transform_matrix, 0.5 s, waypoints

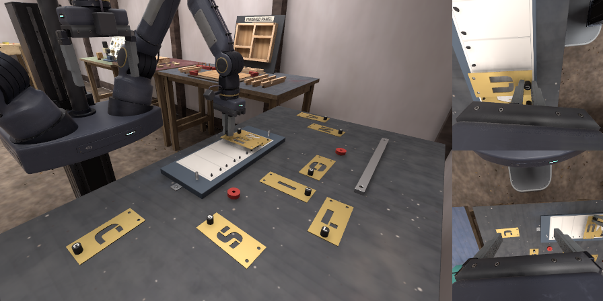R 373 -58 279, 0 0 -100, 0 100 0, 110. L 431 282 47, 0 -1 -100, -98 18 0, 14. Base. Camera 880 -293 372, -55 68 -48, 78 63 0
right matrix: -1.000 0.000 -0.002 0.373 0.000 1.000 -0.001 -0.058 0.002 -0.001 -1.000 0.279; gripper: 0.110
left matrix: -0.176 -0.984 0.000 0.431 -0.984 0.176 -0.011 0.282 0.011 -0.002 -1.000 0.047; gripper: 0.014
base: 0.000 0.000 0.000

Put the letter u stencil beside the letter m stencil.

right matrix: -1.000 0.000 -0.001 0.373 0.000 1.000 0.000 -0.058 0.001 0.000 -1.000 0.279
left matrix: -0.176 -0.984 0.004 0.431 -0.984 0.176 -0.016 0.282 0.015 -0.007 -1.000 0.037; gripper: 0.000
